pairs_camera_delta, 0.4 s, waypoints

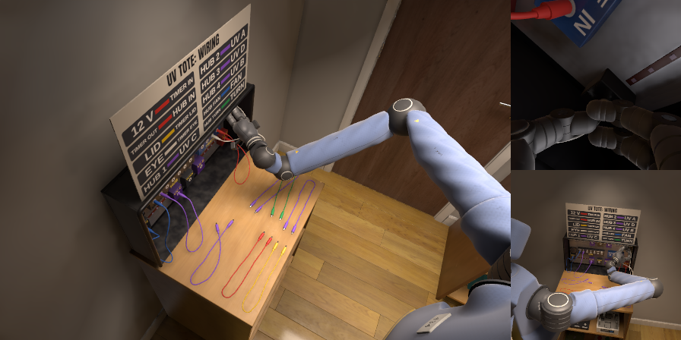R -91 -240 1251, -45 -76 47, -50 -22 -84, 0, tips 0 -10 159, 15 -1 158, -15 3 158. Base. Camera 1132, 7 -61 -79

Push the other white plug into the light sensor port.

position x=-7 y=-3 z=+1 rotation rx=-0.2 ry=+0.0 rz=-0.3 grip=+1 thumb thumb_x=+0 thumb_y=+13 thumb_z=-7 index index_x=+0 index_y=-5 index_z=-3 middle middle_x=+0 middle_y=-7 middle_z=-3 | base forward=+0 left=+0 turn_left=+0.0
